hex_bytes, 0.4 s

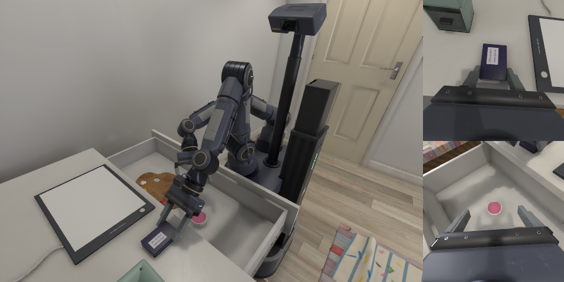R -49 560 615, 20 67 -72, -96 0 -27, 110. L -111 539 387, -47 69 -56, -77 0 64, 59. Camera 710, 1 52 86, 100 -3 0

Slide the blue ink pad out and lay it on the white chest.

8008008008008008000097FE7F77EE800800800489
